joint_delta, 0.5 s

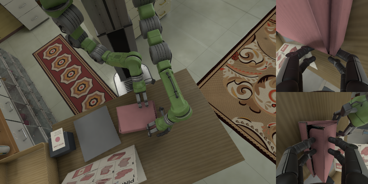R joints -39 -20 70 69 5 -108 74, 541 19 990, 66 -9 -75, 74 -11 66, 32, tips 19 -24 145, 18 24 146, -18 24 145, -18 -24 145. L joints -3 42 30 21 67 -101 -66, 703 21 932, 12 -59 -80, 20 80 -56, 36, tips 19 26 147, 18 -26 146, -18 -26 147, -18 26 147. Torso joints 709. Base. Camera 794 14 1771, -39 0 -92, 30 94 -13

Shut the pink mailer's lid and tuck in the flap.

R546565565379694345550513t500494501i500508502m500507501r500495501 L500498502501500500500500t500500500i500500500m500500500r500500500
